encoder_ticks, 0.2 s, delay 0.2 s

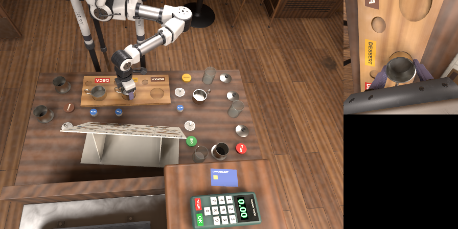R joints -85 88 89 137 -89 -92 12, 561 94 45, 1 0 -100, 90 43 1, 66. Torso joints 636. Base. Camera 1150 193 973, -44 10 -89, 8 99 7
1087,3046,3056,3602,1037,996,2189,66,636,0,0,2048

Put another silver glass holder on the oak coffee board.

1086,3038,3072,3601,1054,1002,2192,62,636,0,0,2048
